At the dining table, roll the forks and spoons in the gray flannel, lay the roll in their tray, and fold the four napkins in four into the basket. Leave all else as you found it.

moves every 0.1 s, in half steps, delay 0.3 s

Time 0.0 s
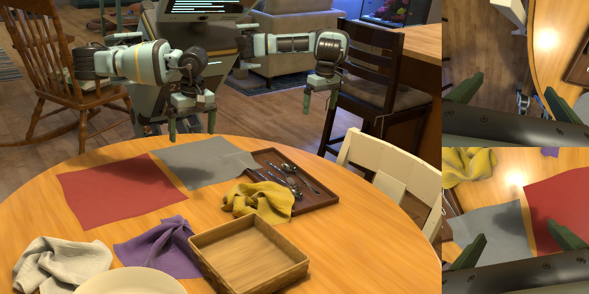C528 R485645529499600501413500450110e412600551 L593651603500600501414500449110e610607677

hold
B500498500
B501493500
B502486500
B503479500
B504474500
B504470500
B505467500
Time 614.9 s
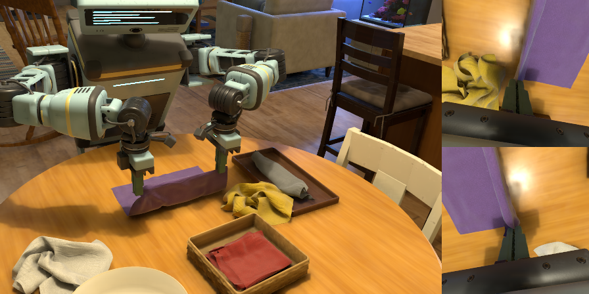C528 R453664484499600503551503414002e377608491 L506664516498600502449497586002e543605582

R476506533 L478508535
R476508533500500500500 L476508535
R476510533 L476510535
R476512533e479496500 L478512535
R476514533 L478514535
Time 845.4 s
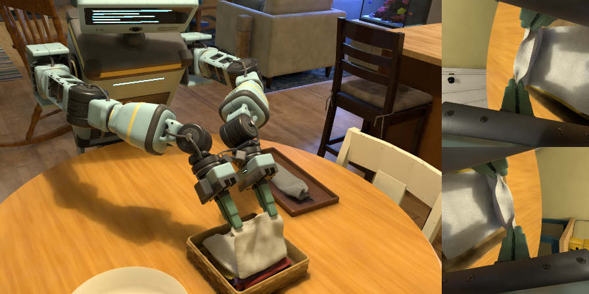C528 R515653438546565439539424449002e420613506 L536654452536564432461576551003e523610565

R488524521517504507500 L486522519519502507500
R486526519517504507500 L487524517517502507500
R487524515515502506500 L487522515515502506500
R490520514513500506500 L490518512513502506500
R493518510509500505500 L493514509509502505500
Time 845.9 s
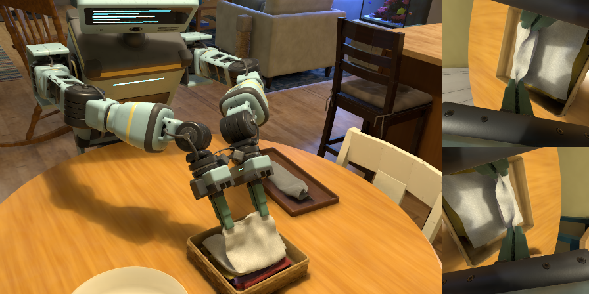C528 R510658444539577449543436437002e419613505 L532659458530577443456564563003e523610565

R496514507507500504500 L496512507507502504500
hold
hold
hold
hold
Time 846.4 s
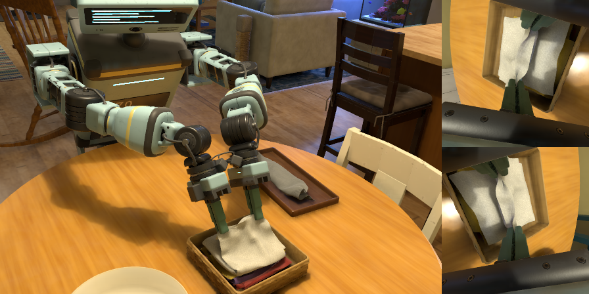C528 R508664447534583457546445430002e419615505 L529664461525583451454555570003e522612564

hold
R495500505502500501500 L495502505502498501500
R491502510503500503500 L490502512504498501500
R488506513507498504500 L487504517507498504500
R489510518509496505500 L488508520509496507500
R487512517509496505500 L486514519509496507500e503496503
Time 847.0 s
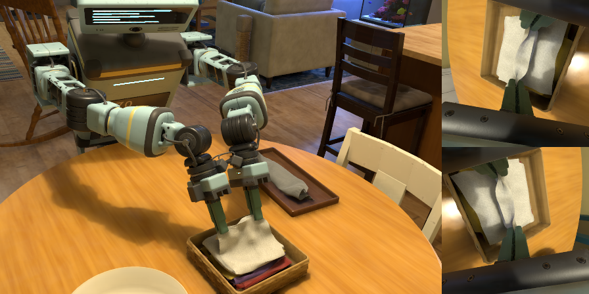C528 R507664448534584458546446429002e419615505 L529664461525584452454554570003e522612564

R487516517507498506500e490496493 L486516519507498504500e503494505
R491518510505498504500 L490518512505498504500
R497520503503498503500 L496520505503498503500
R501526496 L501524498
R506522493 L505520491
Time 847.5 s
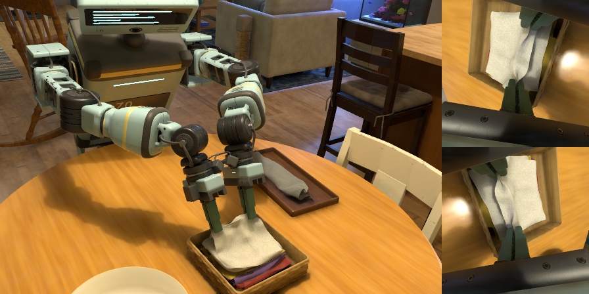C528 R504667452531588464550453427002e416615503 L525667466522588458450547572003e523611565

R507518491 L505518489
R505516491 L505516491
R505512491 L506512493
R505506495 L505508495
R503502497 L503504497
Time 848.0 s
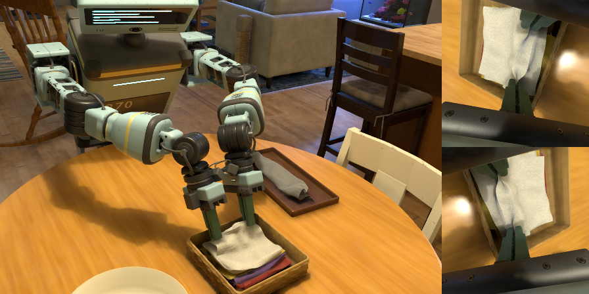C528 R505672451530589466551454427002e419618504 L525672465521589459449546573003e521615564

R501502498
hold
hold
hold
R500500500500500500524 L500498500500500500525
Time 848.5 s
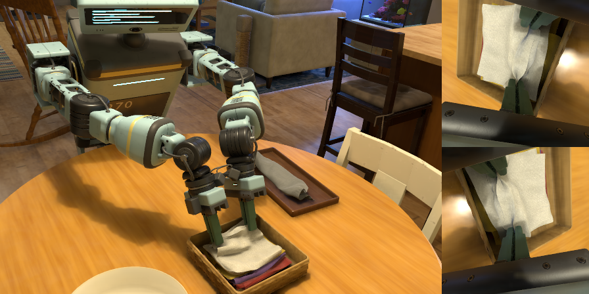C528 R505674450530589466551454427002e421620506 L526674464522589459449546573003e519616563

hold
L500500500
hold
hold
hold
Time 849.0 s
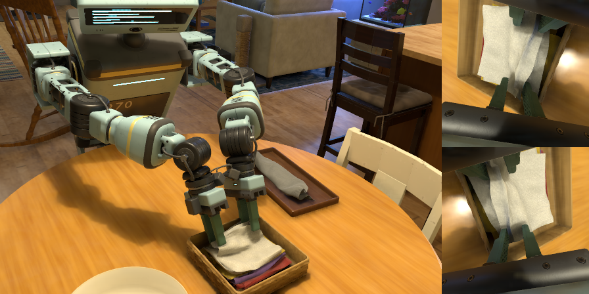C528 R505674450530589466551454427026e421620506 L526674464522589459449546573028e519616563

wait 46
R499488502502500501500 L498490501
R499478504 L497478503502500501500
R496468505502500501500 L496466505
R494464507 L496464507501500502500
R493460509501500502500 L493462509503500503500
R492462512503500503500 L492462512504502501500
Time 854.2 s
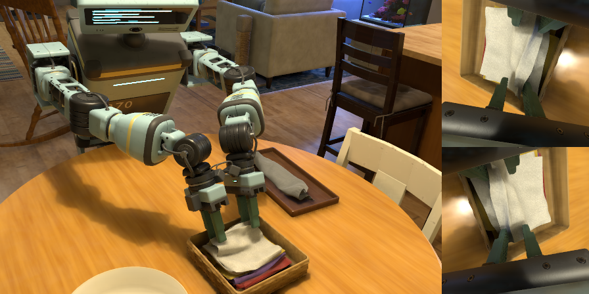C528 R505671450530589466551455427026e421619506 L526671464522589460449545573028e520615563

R492462514505502504500 L492462514504502501500
R490464514 L492464514503500503500
R490468514503500503500 L490470512505500504500
R490476512503500503500e488480497 L492476512e499480504
R493482510e495482496 L493480510e505480504
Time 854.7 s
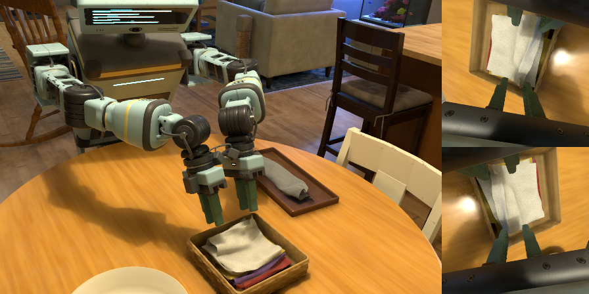C528 R503661453528591469551458425026e419613504 L524661467520590462448542574028e522609565

R495486509502500501500e490490497 L495486509501500502500
R496492505e497492497
L500500500502500501500
hold
L500500500
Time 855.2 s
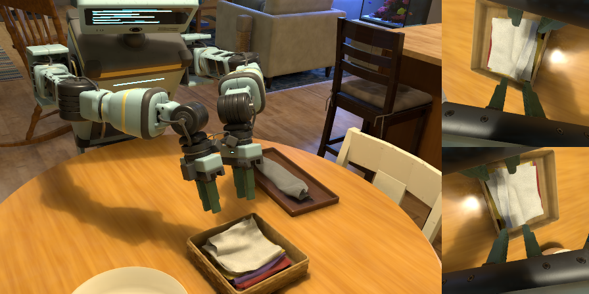C528 R501655456527592471552460424026e416608503 L522655470518592464448540575028e523605566

R501500498500500500481 L500500500500500500479
R504502493498500499500 L503504497498500499500
R510508488494502498500 L505508491496502499500
R513512483492502498500 L510512486494502498500
R516516482491500495500 L511512484492500498500
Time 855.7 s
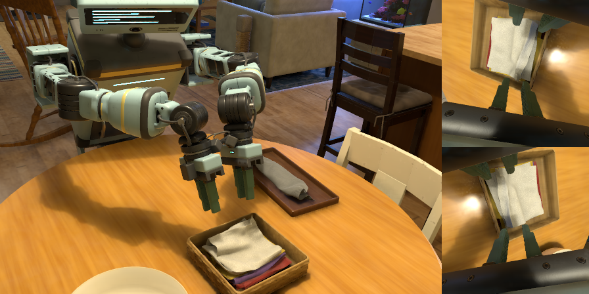C528 R501655455527592471552461424018e416608503 L522655470518592465448539576015e522605566

R514518479491500495500 L511516484492500498500
R512520480489502495500 L508520486492502498500
R513520483487502494500 L508522488493502496500
R510522486487502494500 L507522490491500495500
R507526491491500495500 L507524491492500498500
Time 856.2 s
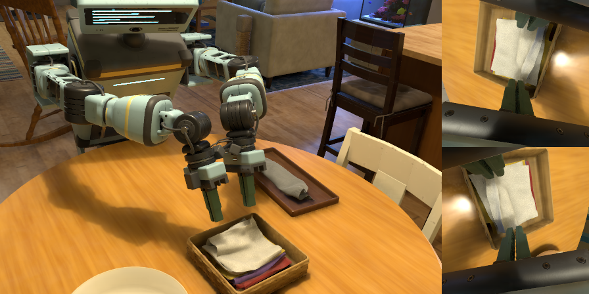C528 R505659451529588464550453427005e419611505 L525659466519589459449544574003e522607565

R501528496492500498500 L505528495494500498500
R501528498 L505530497
R500528500498500499500 L504528499498500499500
R500528500499500498500 L504528501
R498528499 L501528502
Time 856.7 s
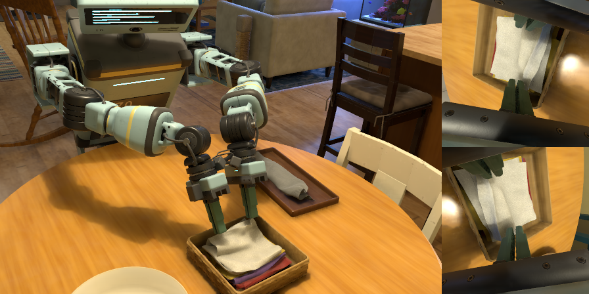C528 R506666448532584455547445431005e418615504 L526666464521586454451550571003e524611566

R495528505500500500500 L498524506
R493526509501500502500 L497522510502500501500
R493522510503500503500 L497520510e504500501
R495518511504500501500 L495518509504500501500
R496514507504500501497 L496512507
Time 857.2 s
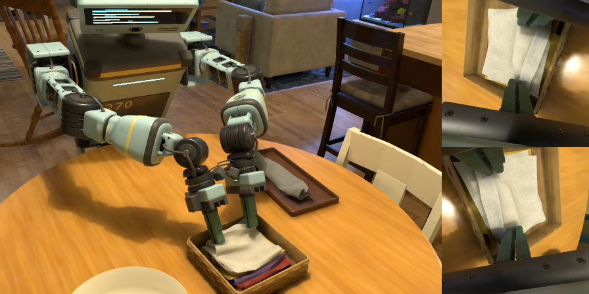C528 R506673449533583455547444432005e417618503 L527673465521586453451551571003e525615566

R497510503e500496500 L496510505501500502500
R499506504
R499502502500500500507
L498500499
hold
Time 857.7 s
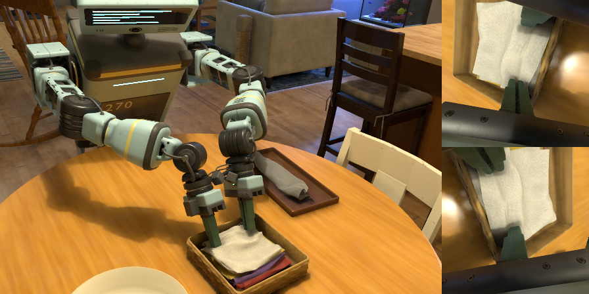C528 R505677451532585457548447430000e416620502 L526676467520587455450549572003e526616567

hold
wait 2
R500488500 L498490499502500501500
R499476502502500501500 L498480501
R498464506 L495468503502500501500
R498460508501500502500 L495462505
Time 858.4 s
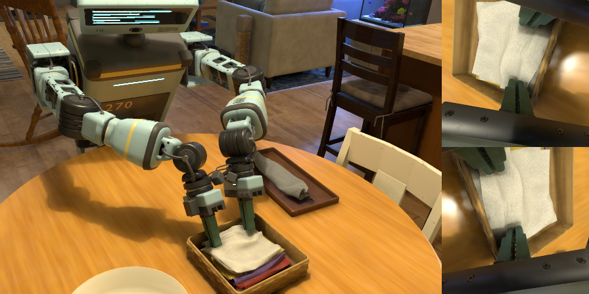C528 R504677451532585457548447430004e416619502 L526676467520587455450548572003e526616567

R495456509503500503500 L493458504503500503500
R495456511507500504500 L492460508507500504500
R492460512507500504500 L492460508507500504500
R492462514507500504500 L491460510507500504500
R490466514505500504500 L491466510505500504500
